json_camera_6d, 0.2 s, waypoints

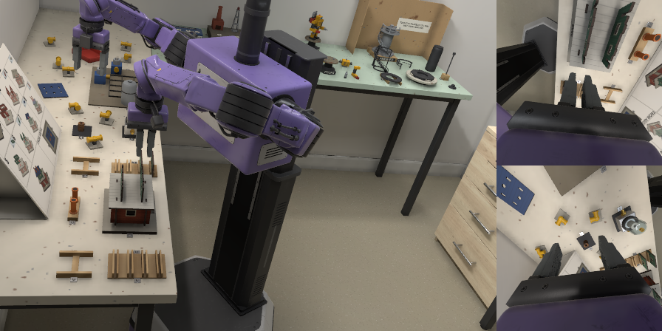R -480 -296 1597, -19 83 53, 97 24 -3, 70. L -264 -39 1336, -19 83 52, -96 -5 -26, 15. Base. Camera 863, 19 -83 -53
{"right": {"position": [-0.480, -0.296, 1.597], "rotation": [0.150, -0.504, 0.850, 0.970, 0.241, -0.028], "gripper": 0.070}, "left": {"position": [-0.264, -0.039, 1.336], "rotation": [0.192, 0.550, -0.813, -0.963, -0.052, -0.263], "gripper": 0.015}, "base": [0.000, 0.000, 0.000]}

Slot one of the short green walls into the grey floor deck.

{"right": {"position": [-0.480, -0.296, 1.597], "rotation": [0.150, -0.504, 0.851, 0.970, 0.241, -0.028], "gripper": 0.070}, "left": {"position": [-0.276, -0.053, 1.391], "rotation": [0.192, 0.554, -0.810, -0.963, -0.054, -0.264], "gripper": 0.015}, "base": [0.000, 0.000, 0.000]}
